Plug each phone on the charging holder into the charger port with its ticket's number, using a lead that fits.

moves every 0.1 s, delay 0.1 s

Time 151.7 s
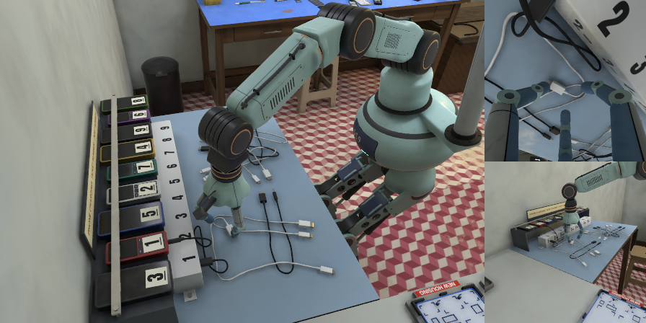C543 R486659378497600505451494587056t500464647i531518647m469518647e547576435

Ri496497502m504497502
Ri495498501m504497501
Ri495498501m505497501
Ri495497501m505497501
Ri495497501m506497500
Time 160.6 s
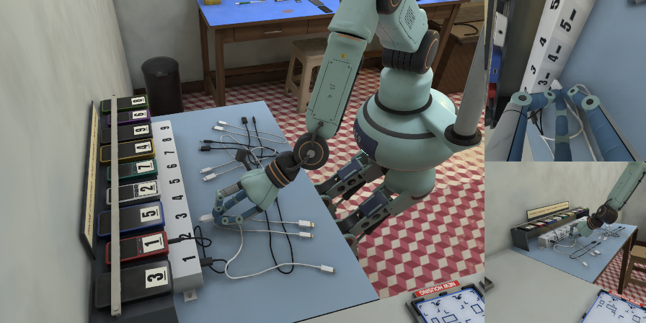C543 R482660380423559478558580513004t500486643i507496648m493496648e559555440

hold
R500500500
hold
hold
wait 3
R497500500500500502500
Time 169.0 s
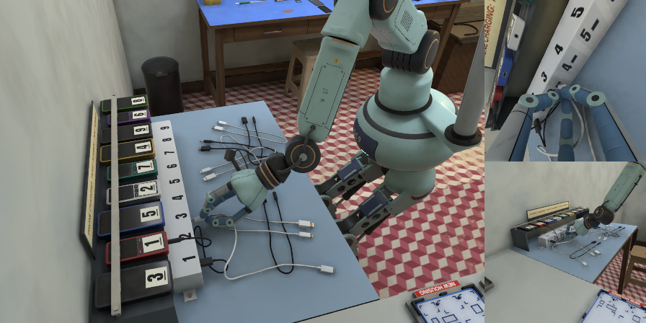C543 R475658379419553477551585516003t500490646i510494643m495506645e557558439

R505500501
R506500502t500494502m498497501
R509501508501502496500m498498501
R511502515501504492500
R512503518501505491500
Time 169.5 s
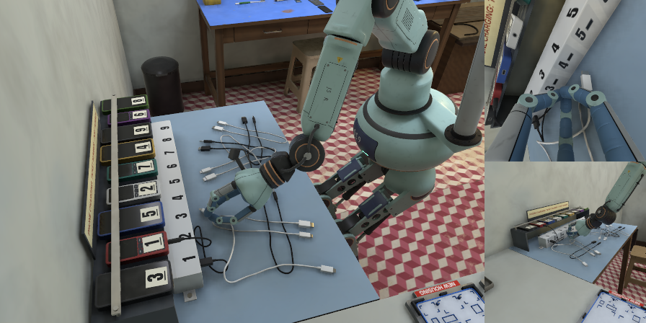C543 R478658381420555478553583515003t500488646i510492643m497503644e558556440

R512503518501505491500
R513504517502504490500
R513503517502504490500
R513503517502505491500
R512502517501505491500
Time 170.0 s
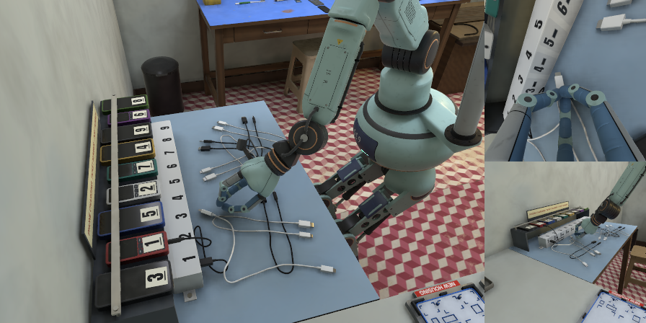C543 R485661391429569486568573513004t500487646i510492643m496502644e561550445

R512503518501505490500
R511503517502504491500
R507505511502503494500
R503506504
R500505500
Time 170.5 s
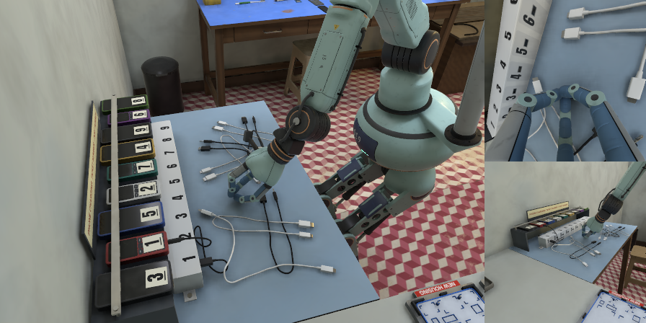C543 R491663399439579493578561509004t500487646i510492643m496502644e562546448

hold
R500500500
hold
R498499499500501500500t500495500i504515503m489506502
R490494494500507500500t500489500i511519504m483510502
R481490488500513500500
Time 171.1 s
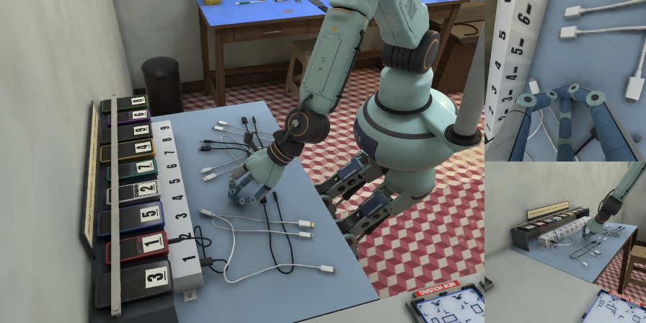C543 R491664399439579494579561508005t500487646i511494643m495503645e561547448

R478489485500516499500i508509501
R477490485499517499500i503504500
R477493485499517499500i501502500
R477495485500517499500
R478498485500517499500
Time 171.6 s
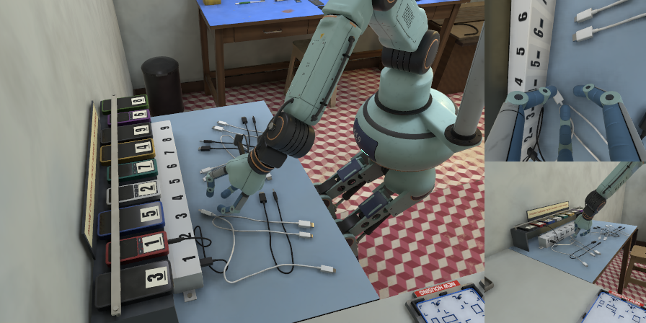C543 R480659393442580510579559485031t500477646i520511646m480512646e558555441

R479500486500515499500
R487500491500509500500
hold
hold
R500500500500500500500
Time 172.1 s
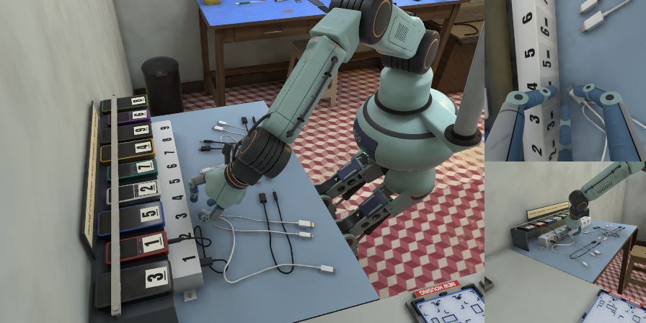C543 R472658387447581522575558469031t500476646i520511646m479512646e554568434

hold
hold
R502505500501500503500
R504510500502500506500
R503511499502500505500
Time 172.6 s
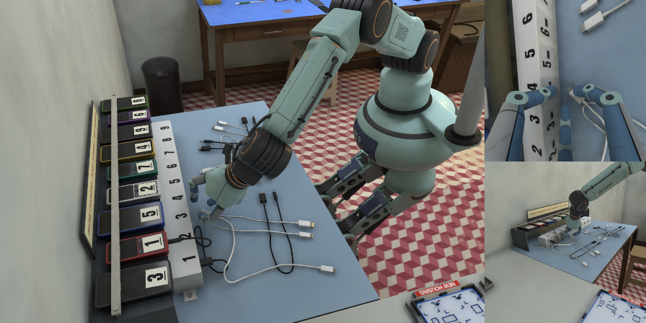C543 R472659387445581523574559469031t500476646i520511646m479512646e554568433

R501509500
R500506501
R500503500
hold
hold
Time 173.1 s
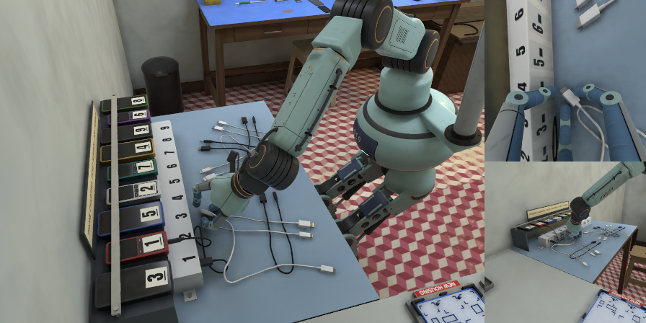C543 R473663387442578524571563470031t500476646i520511646m479512646e554570432

hold
Ri495498501m505497501
hold
Ri495497501
Ri495497500m505497500
Ri495497500m505497500
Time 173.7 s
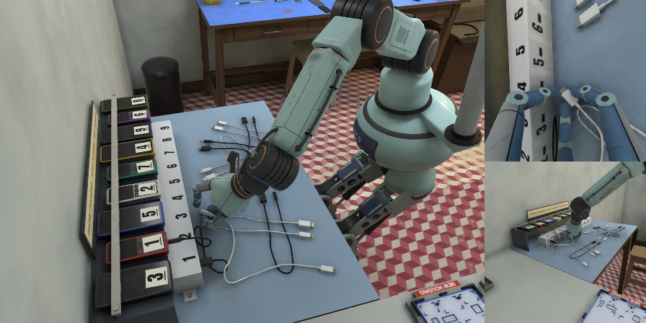C543 R473663387442578524571563470024t500476646i516509648m484509647e554570432

Ri494497499m505497500
Ri495497499m505497499
Ri496497499
Ri494496498m506497498
Ri493497498m507497498
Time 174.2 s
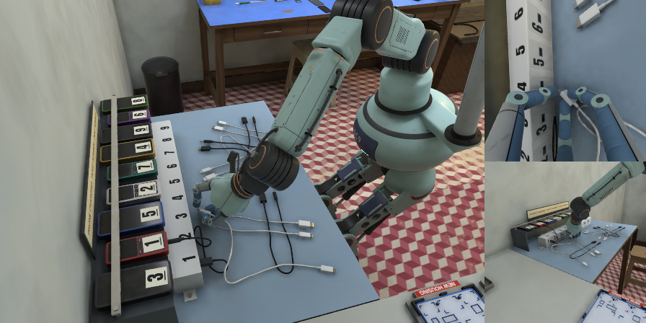C543 R473663387442578524571563470016t500477646i511506648m489506647e554570432

Ri492497497m507498498
Ri490498496m509499497
Ri489499495m510500497
R502500502500499499500i488500495m511501496
R504500505499497498500
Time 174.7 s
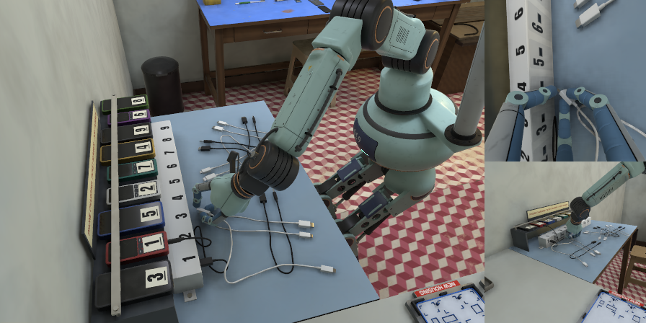C543 R473663387442578524572563470014t500477646i510505648m490504648e554570432

R507499508498495496500
R511499510498494494500
R513499511498492493500
R514499512497491493500
R515500514497491492500
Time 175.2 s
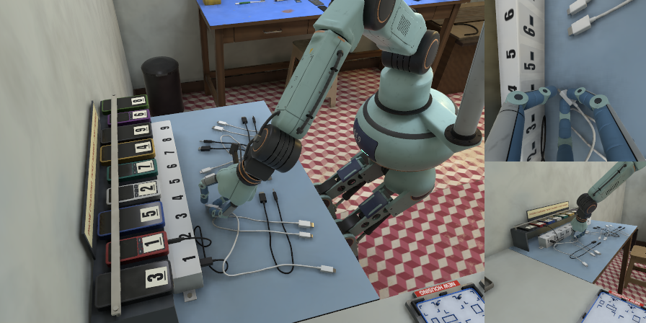C543 R478663392447583515580555477015t500477646i510505648m490505648e555562437

R514500514498491492500
R512500512499492492500
R510500510499494494500
R507500507499496496500i498499498m502500498
R505500504500497497500i497499498m502501498
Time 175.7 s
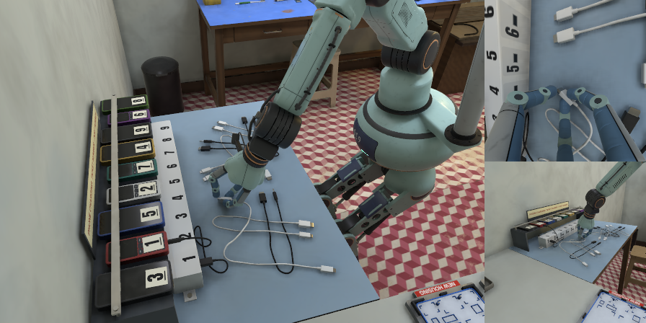C543 R485663398456590506589544488014t500477646i510505648m490505648e557553445

R503501502m502502498
R501500501500500499500i494499497m505502498
Ri493499496m507502498
Ri491499496m509501498
hold
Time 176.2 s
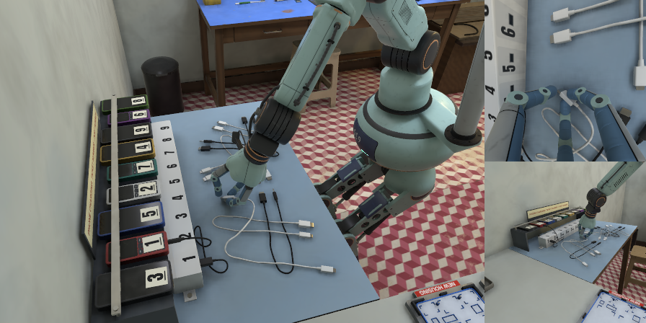C543 R486663399458591505590542489016t500477646i510506647m490506647e557552447

Rt500490501i498499500m495503500
Rt500490500i496498499
Rt500490500i494497499
Ri494497498m495503499
Rm495503499
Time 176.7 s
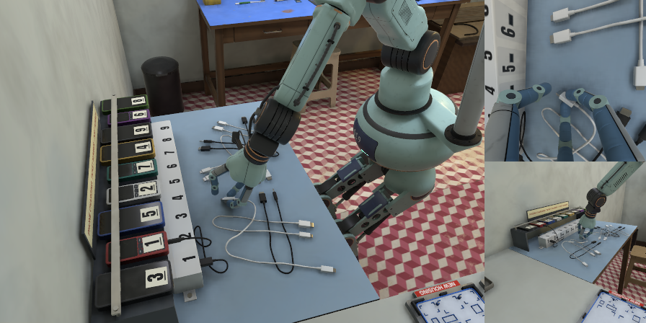C543 R486663399458591505590542489024t500466647i507504647m485509647e557552447

Ri498499498
Ri502501500m495504500
Ri503502501m495503501
Ri504502501
hold
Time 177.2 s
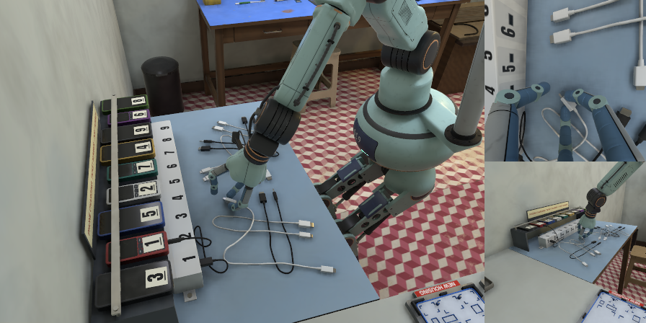C543 R486663399458591505590542489030t500465647i507504646m478514647e557552447

Rm499500500
hold
hold
R500499499500500499500
R499498497500500498500
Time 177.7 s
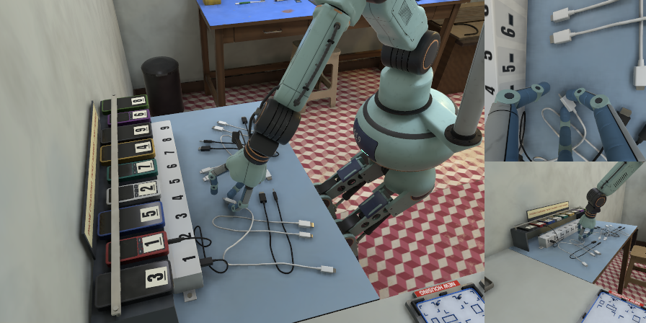C543 R486663399458591505590542489033t500465647i509505646m476514647e557552447

R498497496500500497500
R498496495499500495500
R498495497499500492500
R497494498498500488500
R496494499498500485500
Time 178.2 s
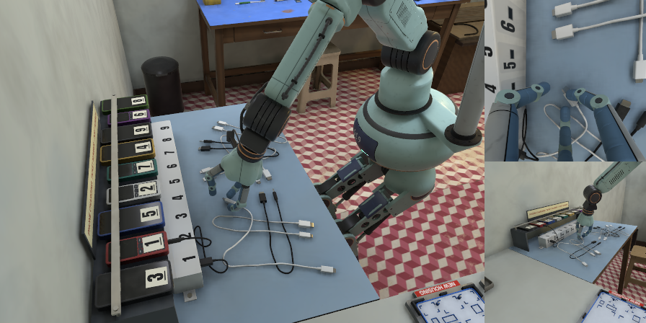C543 R486661397468595504594532489033t500465647i509505646m476514647e556553447

R498494500497500482500
R507496499497500478500
R514498496497500477500
R511500496497500485500
R504500499499500494500
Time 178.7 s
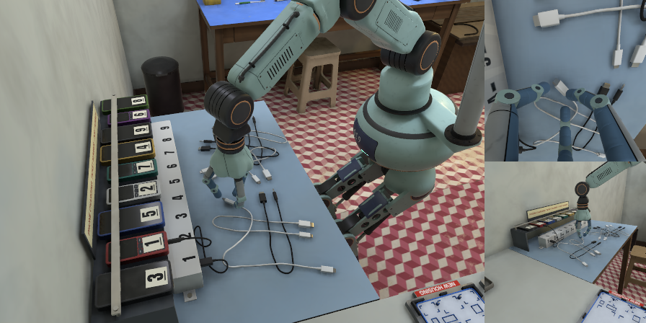C543 R490659396504600500599496488033t500465647i509505646m476514647e548560447

hold
hold
Ri501501500m505497500
Rm505497501
hold
Rm505497501
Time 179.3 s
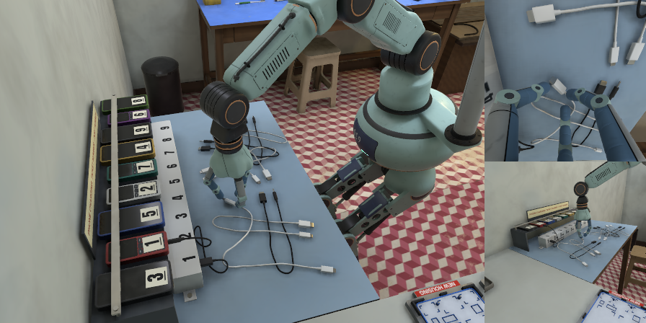C543 R490659396506600500599494488031t500465647i509505646m479512647e547562447

Rm505497500
Rm506496499
Rm507496498
hold
hold
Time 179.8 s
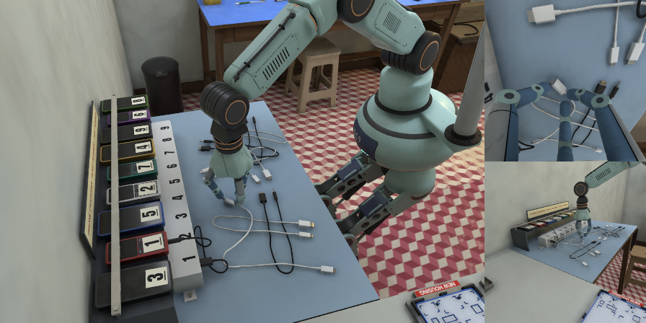C543 R490659396506600500599494488026t500465647i510506646m486508647e547562447

R500500499500506500500
R501500499500513500500
R501500498500516500500
R501499498500516500500
R501499498500516500500
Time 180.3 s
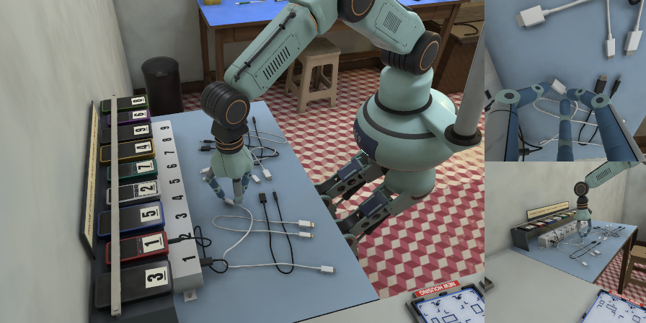C543 R491659395506600499596494473023t500465647i510506646m489506646e547561447

R501500499500515500500
R500500500500510500500
R500500500
hold
hold
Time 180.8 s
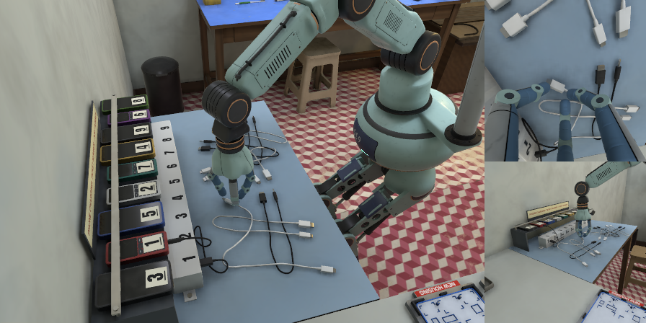C543 R491659395506600497588494453023t500465647i510506646m489506646e548561447

R500503500500501501500
R500505500501503502500
R500505499
R500504498
R499504498
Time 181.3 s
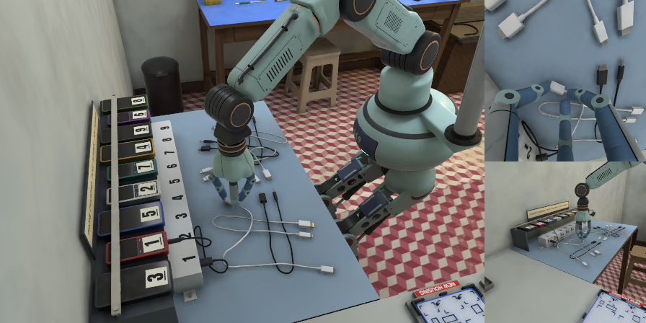C543 R491661394504600498587496451023t500465647i510506646m489506646e548561447

R498504497
R498505497
R499505498
R499506499
R499506499
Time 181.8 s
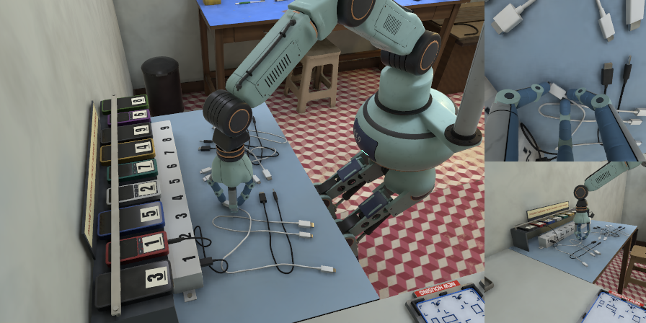C543 R490663393504600498587496451023t500465647i510506646m489506646e547563446

R499504500
Rt500499500
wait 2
Rt500499501i496497499m505497499
hold
Ri495497499m506497499
Ri493497498m507496498
Rm508496497
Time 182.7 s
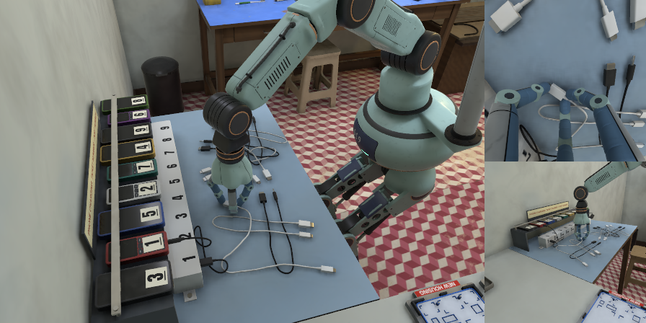C543 R490664393503600498587496451021t500464647i509505647m491505647e547564445

Ri491496496m510496495
Ri490496495m511496494
Rt500501499i489496494
Rt500502499m511497494
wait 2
R501499499503500505500i496498498m505498498
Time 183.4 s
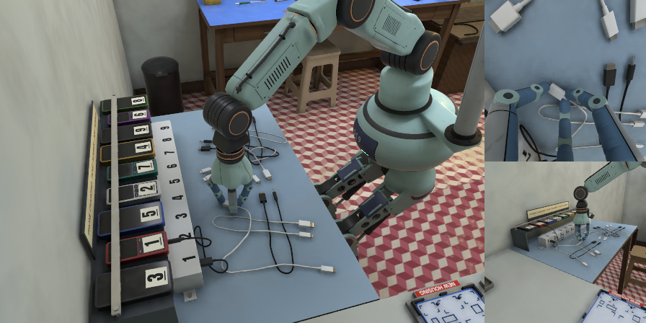C543 R490664393503600498587496451020t500464646i508504647m492504647e547564445

R502496499506500510500t500509498i488494493m513494493
R504494498508500513500t500516495i480490486m520490486
R504494498509500515500t500516495i476489484m523489484
R504495497509500516500t500511496m524490484
R504496498510500516500t500506498i476493485
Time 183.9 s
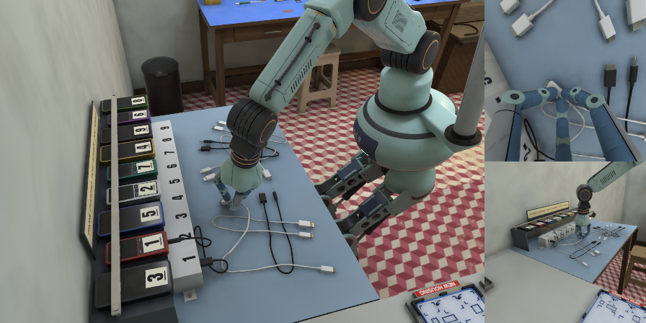C543 R491662393482598510585520452009t500479642i507496645m493497645e553559443

R504497498510500516500t500504499m525494485
R504498498510500516500t500504499i475494485m525494485
R503499498510500516500t500504499
R502499498509500516500t500504499i474494484m526493484
R502500499508500515500t500505499i473493484
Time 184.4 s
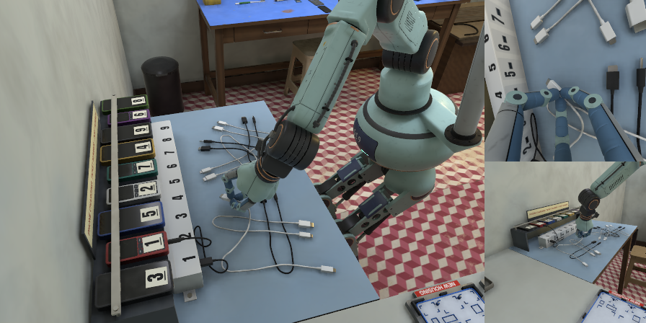C543 R491660392454585526574552458007t500482641i507495646m493496646e559558437

R502500499507500512500m527493483
R502500499505500507500i472493483m528493483
Rt500505498i472493482m529493482
hold
Rt500505498i471493481m529493481
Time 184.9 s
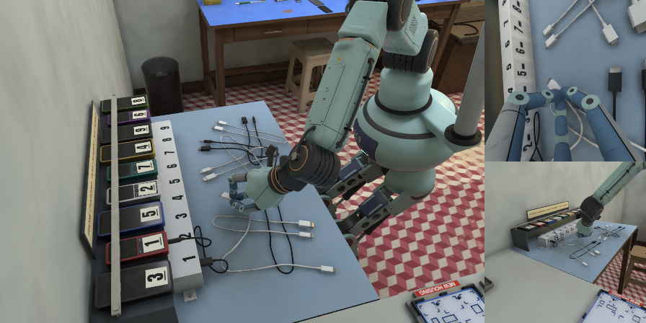C543 R492660392443575533565566463006t500484641i507494647m493495647e562561432

hold
hold
Rt500505502i500506500m500506500
hold
hold
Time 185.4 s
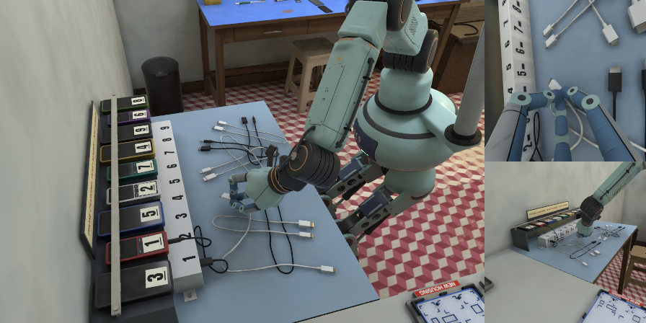C543 R492660392443575533565566463004t500487642i508497648m491497648e562561432

Rt500502501i499500499m502500499
Ri498497499m502498499
Ri499498499m501499499
hold
hold
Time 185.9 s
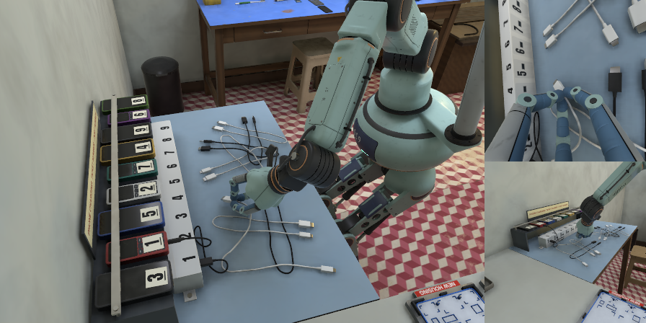C543 R492660392443575533565566463003t500490644i509499648m491499648e562561432

hold
hold
R497493498501491505500
R495487494503481510500
R495488492504474512500
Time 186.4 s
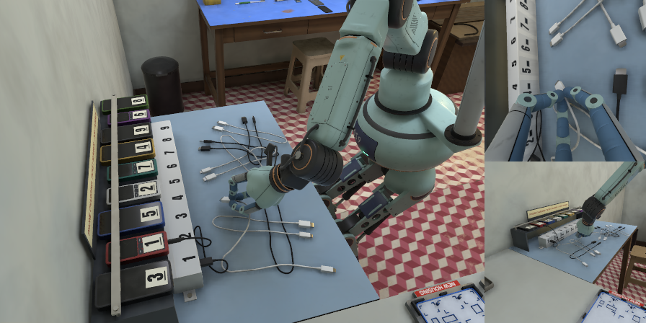C543 R491658391436572528565570470003t500490644i509499648m490500648e563559433

R493493490505470512500
R490499489505468511500
R487505487505467509500
R482511486504471506500
R479515488503477504500
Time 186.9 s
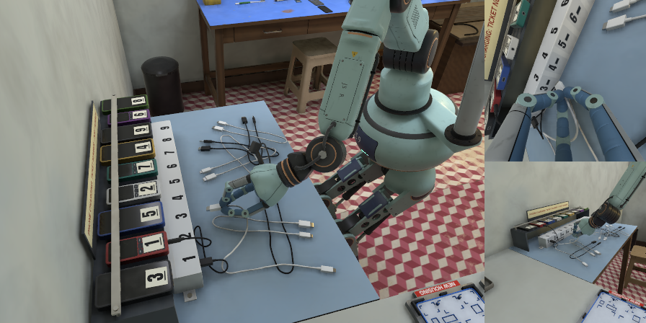C543 R485656384418556491555583511003t500490644i509499648m490500648e564554437

R485511492501486502500
hold
hold
hold
hold
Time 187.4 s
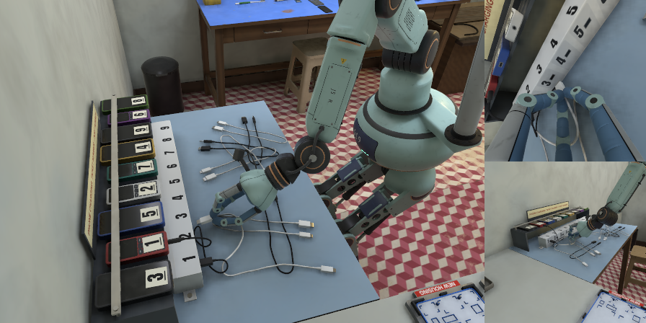C543 R480659380419554479550584522003t500490644i509499648m490500648e559556439

hold
Rt500498504i495507499m506506498
Rt500501503i495507498
Rt500499503i495505498m506504498
Rt500499500i496499497m505499497
Rm505497497
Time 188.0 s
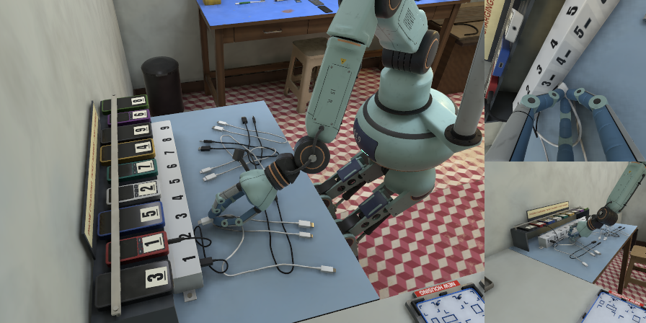C543 R480659380419554479550584521005t500489648i509505648m491506648e559556439

hold
hold
hold
hold
R500500500504500506500
R501499500508501512500
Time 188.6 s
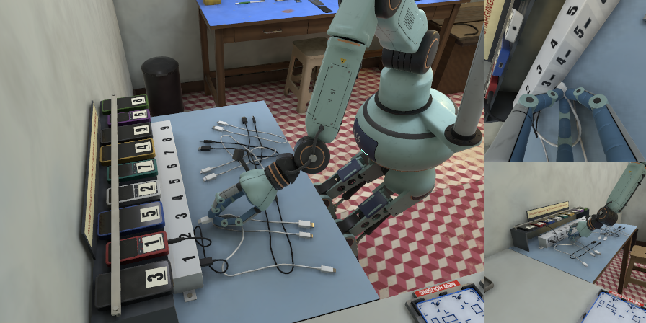C543 R480659380419554479550584521005t500488647i509504647m491504647e559557439

R502499499509501515500
R502499499509501515500
R501499500506500509500
hold
hold
